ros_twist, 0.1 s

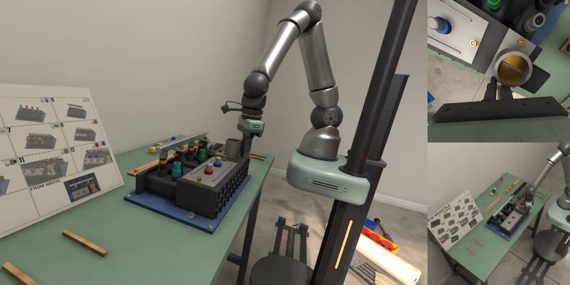R 280 293 106, 0 0 -100, 55 -84 0, 9. Base. Camera 136 960 311, 35 -90 -26, -91 -39 12

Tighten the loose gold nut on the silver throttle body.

twist: {linear: {x: 0.000, y: 0.000, z: 0.000}, angular: {x: -0.01, y: -0.01, z: -1.88}}
gripper: {position: 0.000}
cmd_vel: {linear: {x: 0.000, y: 0.000}, angular: {z: 0.00}}
